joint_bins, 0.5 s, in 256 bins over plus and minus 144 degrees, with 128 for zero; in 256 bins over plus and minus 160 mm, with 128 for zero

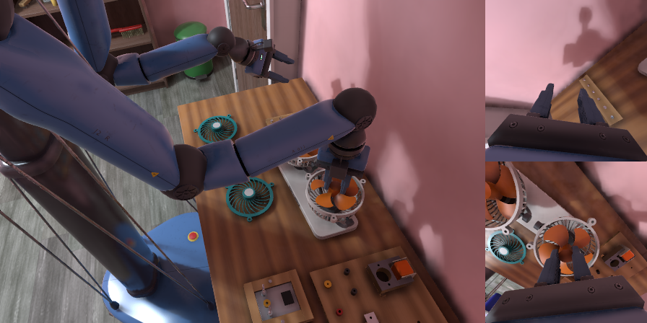R joints -9 19 85 0 -105 128, 543 -140 149, 0 0 -100, 87 -49 0, 26. L joints 6 -17 116 0 -46 128, 507 264 183, 80 9 -59, -39 -66 -64, 47. Torso joints 794. Base. Camera 335 -557 768, 1 64 -76, 99 -11 -8

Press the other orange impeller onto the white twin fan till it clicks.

128 128 125 128 131 128 0 128 128 128 128 128 128 128 128 128 128 128
